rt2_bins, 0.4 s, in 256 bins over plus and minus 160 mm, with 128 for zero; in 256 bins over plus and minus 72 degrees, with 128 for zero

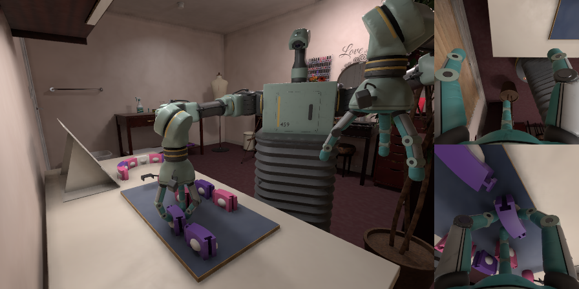R 584 -273 55, 0 0 -100, -8 -100 0, 33, tips 0 -23 145, 25 15 147, -21 6 144. L 547 145 232, 0 0 -100, 0 -100 0, 142, tips 0 82 147, 71 -41 147, -71 -41 147. Base. Camera 1026 6 356, -91 -35 -22, -35 94 -2

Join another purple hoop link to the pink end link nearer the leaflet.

0 128 128 137 128 128 128 231 128 129 128 126 127 127 128 127 128 128 128 128 128 128 128 0 128 128 128 128 128 128 128 128 128 128 128 128
